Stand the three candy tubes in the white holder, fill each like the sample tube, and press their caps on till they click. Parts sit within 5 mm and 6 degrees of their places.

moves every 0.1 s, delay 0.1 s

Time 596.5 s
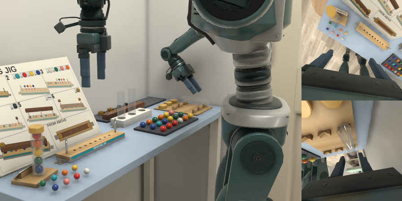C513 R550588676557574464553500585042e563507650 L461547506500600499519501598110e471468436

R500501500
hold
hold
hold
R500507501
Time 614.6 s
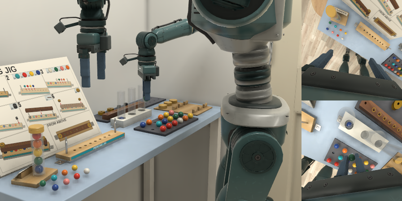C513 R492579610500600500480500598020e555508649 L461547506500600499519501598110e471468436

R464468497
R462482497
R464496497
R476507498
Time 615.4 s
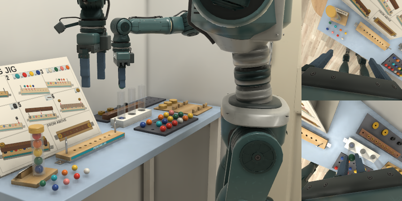C513 R471569608500600500480500598020e538513644 L461547506500600499520501598110e471468436

hold
hold
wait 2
R499503501
R499506501
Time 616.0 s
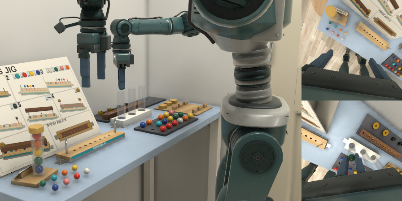C513 R471570608500600500480500598020e538513643 L461547506500600499519501598110e471468436

R499506500
R500503500500500500512
R500501500
hold
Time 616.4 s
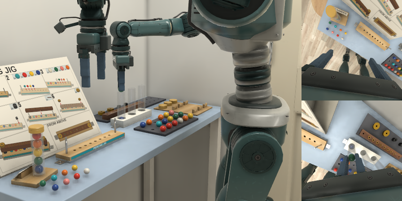C513 R471572608500600500480500598024e538514643 L461547506500600499519501598110e471468436

hold
R500499500
R502492500
R506486501
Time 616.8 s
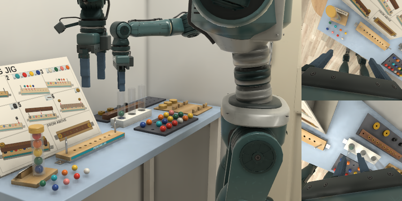C513 R471572609500600500480500598032e538514643 L461547506500600499519501598110e471468436

R520486502500500500503
R534491503
R545504505
R549517505
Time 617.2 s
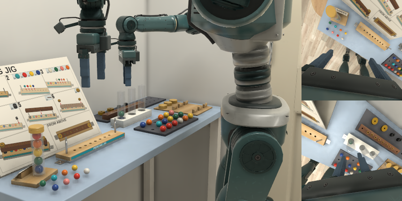C513 R479567609500600501480499598035e544511647 L461547506500600499520501598110e471468436

R549526505
R548528505
R548529505
R547529505499501500500
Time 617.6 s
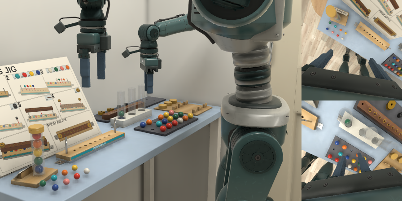C513 R499576612500600501480499598035e561504651 L461547506500600499519501598110e471468436

R540531504
R531531503
R518526501
R507518501
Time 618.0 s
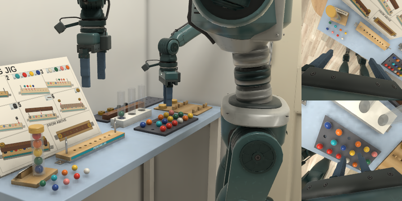C513 R515589614500600500480500598035e570499652 L461547506500600499519501598110e471468436

R501511500
R499506500
R500503500
hold
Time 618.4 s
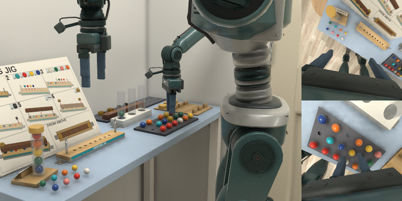C513 R517595614500600500480500598035e570501652 L461547506500600499519501598110e471468436

hold
hold
R500507501
R500514501
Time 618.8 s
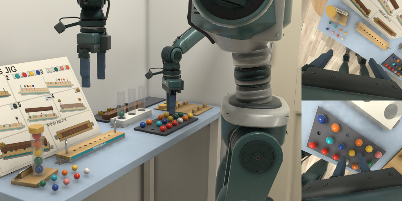C513 R517595614500600500480500598035e570501652 L461547506500600499519501598110e471468436

R501518500
R500516499
R500510500
hold
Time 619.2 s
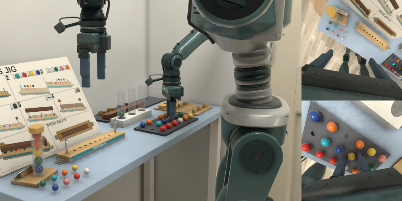C513 R517602614500600500480500598035e568505651 L461547506500600499520501598110e471468436

hold
R500499500500500500482
hold
hold
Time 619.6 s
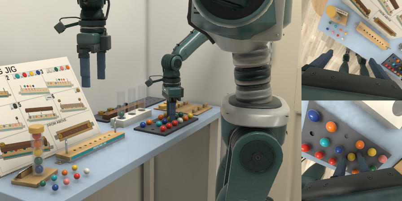C513 R517602614500600500480500598028e568505651 L461547506500600499519501598110e471468436

hold
R500499500
R499492500
R497482499
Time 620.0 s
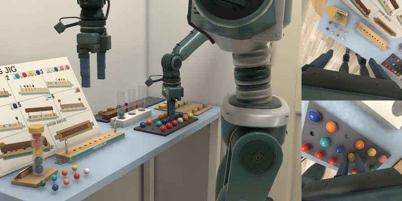C513 R517602614500600500480500598020e568505651 L461547506500600499519501598110e471468436

R490470499
R481462498
R468460497e486497501
R458463496
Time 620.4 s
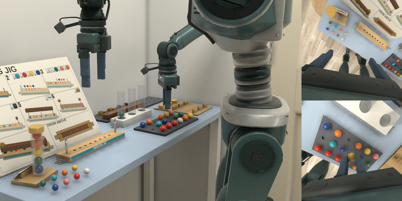C513 R512588613500600500481500598020e568501652 L461547506500600499519501598110e471468436

R453465495
R453466495
R453466495
R452469495
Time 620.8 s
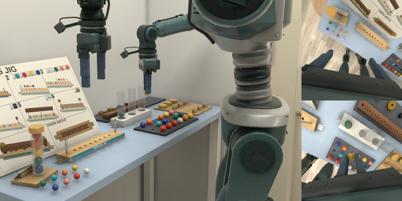C513 R493573611500600500481500598020e558505651 L461547506500600499519501598110e471468436

R452480494501499500500
R454492495
R469504497
R485510499
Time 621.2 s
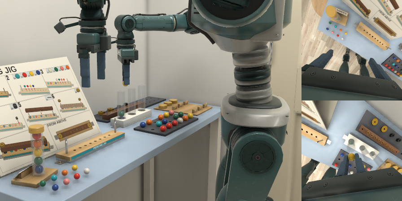C513 R475566609501600500480500598020e541511645 L461547506500600499519501598110e471468436

R496511500
R498507500
R499504500
hold
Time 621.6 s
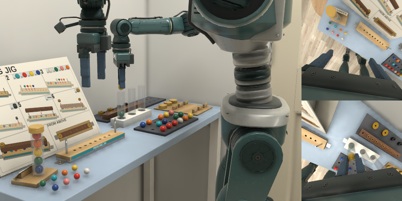C513 R471570609500600500480500598020e538513643 L461547506500600499520501598110e471468436

R500500500
hold
R500500500
R500503499
R501505499
R501505499
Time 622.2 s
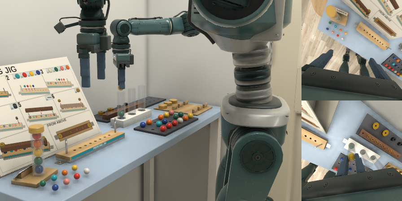C513 R471570609500600500480500598020e538514643 L461547506500600499519501598110e471468436

R501503500500500500512
hold
hold
hold
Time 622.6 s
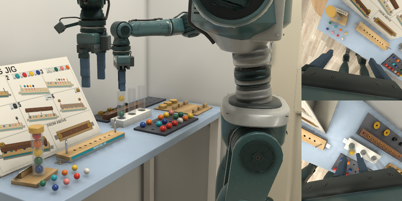C513 R471572608500600500480500598028e538514643 L461547506500600499519501598110e471468436

R500499500
R501493500
R504486499
R517485496500500500503
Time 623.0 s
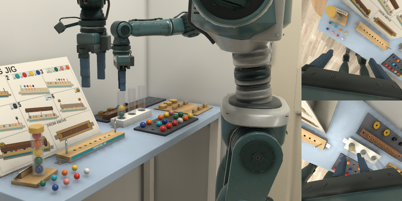C513 R472571608500600500480500598032e538514643 L461547506500600499519501598110e471468436

R530492493
R537509492
R537526491
R534538492
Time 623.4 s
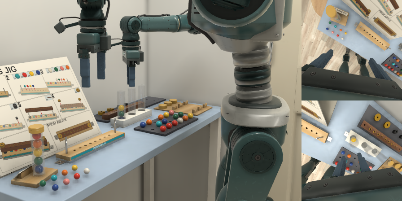C513 R482568606500600501480499598035e545511647 L461547506500600499520501598110e471468436

R531542493e518503502
R524541494
R517538496499501500500
R509529497
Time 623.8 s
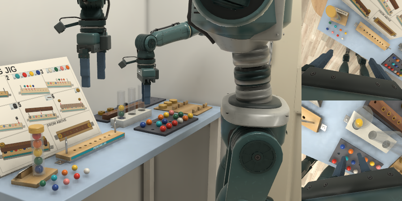C513 R495585603500600501480499598035e553513648 L461547506500600499519501598110e471468436

R503519499
R500510500
R500506501
hold
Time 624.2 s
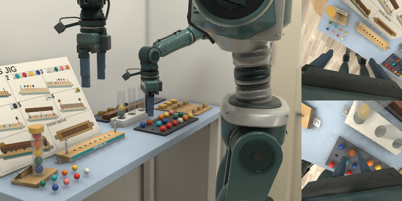C513 R497594603500600500481500598035e554516646 L461547506500600499519501598110e471468436

hold
hold
R500507500
R500514500
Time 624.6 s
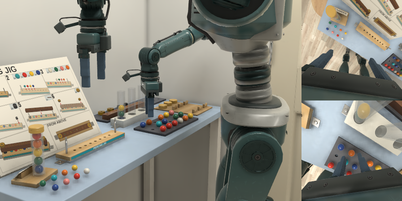C513 R497595603500600500481500598035e554516646 L461547506500600499519501598110e471468436

R501518499
R501516499500499500500
R500510500
hold
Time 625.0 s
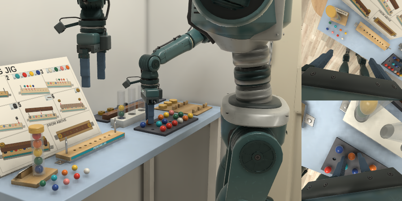C513 R497601603500600500480500598035e553519645 L461547506500600499520501598110e471468436

R500500500
R500500500500500500482
hold
R500500500
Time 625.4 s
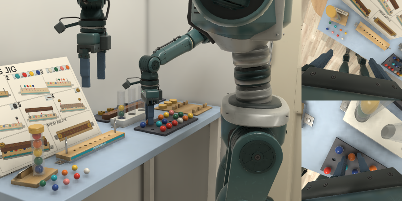C513 R497602603500600500480500598033e553520645 L461547506500600499520501598110e471468436

hold
R500498500
R500491500
R499482501500500500497
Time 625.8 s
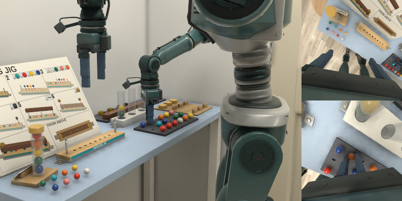C513 R497601603500600500480500598020e553519645 L461547506500600499519501598110e471468436

R495469501
R489459503
R481452504
R475451506
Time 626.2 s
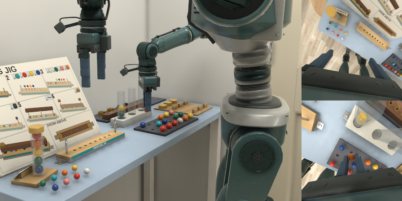C513 R494587603500600500480500598020e553515647 L461547506500600499519501598110e471468436

R471451507
R469455507
R463470509e473496495
R460487509
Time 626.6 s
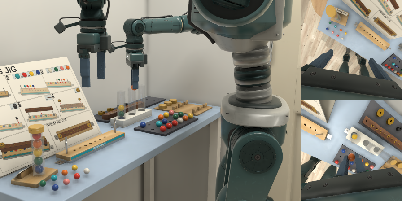C513 R483570606500600500480500598020e546511647 L461547506500600499519501598110e471468436

R471502507
R486510503
R496511502
R498507500
